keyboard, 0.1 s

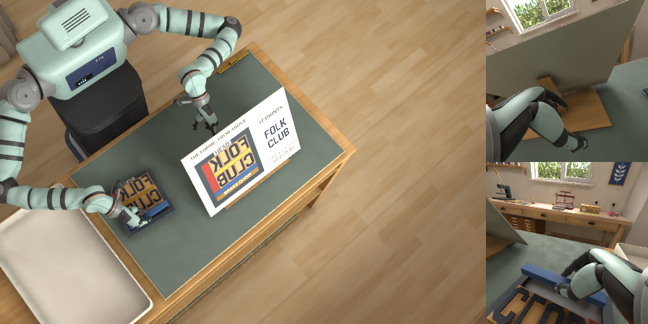R -225 1748 428, 52 79 33, 54 0 -84, 5, tips 14 26 104, 14 50 105, 5 38 52. L -40 1662 696, -22 91 -37, -87 0 50, 41, tips 12 -3 104, 12 -77 105, 5 -36 62. Base. Camera 1814, 5 94 34, 100 -6 0

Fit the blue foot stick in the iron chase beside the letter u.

R> f3 e1 x5
